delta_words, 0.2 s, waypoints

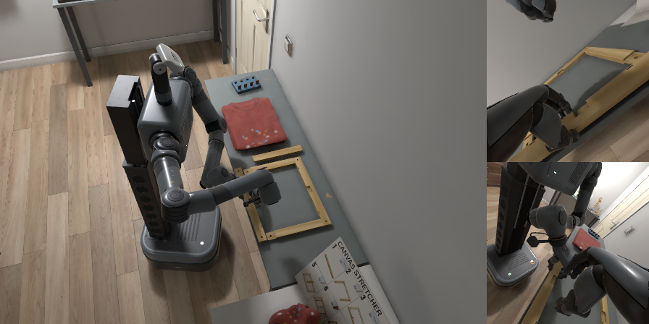R 71 1381 862, -1 100 1, -25 -1 97, 48, tips 16 15 123, 26 79 125, 6 79 125, -16 80 121. L 42 1539 978, 10 99 3, -96 11 -24, 30, tips 17 -24 123, 26 -71 124, 6 -71 124, -15 -70 121. Base. Camera 1575, 1 79 61, 100 -2 0

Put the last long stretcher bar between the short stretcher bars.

R right 0 close 1i500501500m500499500r500500500 L away 1 tipaway 0 close 15t505462483i498524492m500512496r500506499 B500500500
